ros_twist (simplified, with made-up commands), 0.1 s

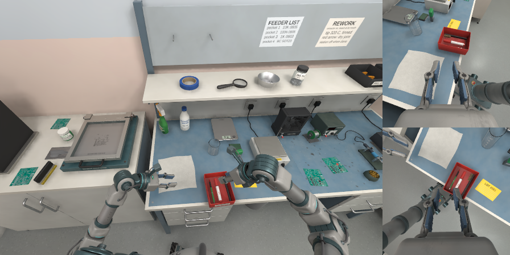R 400 -66 284, 21 42 -88, 74 -66 -14, 31. L 382 167 200, 41 -70 -58, -86 -51 0, 30. Base. Camera 65 16 932, 67 13 -73, 19 -98 0

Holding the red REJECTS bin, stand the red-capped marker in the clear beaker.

right_twist: {linear: {x: 0.100, y: 0.017, z: -0.220}, angular: {x: -0.19, y: -0.01, z: -0.58}}
right_gripper: {position: 0.031}
left_twist: {linear: {x: -0.022, y: -0.217, z: -0.109}, angular: {x: 0.01, y: 0.02, z: -0.23}}
left_gripper: {position: 0.030}
cmd_vel: {linear: {x: 0.000, y: 0.000}, angular: {z: 0.00}}
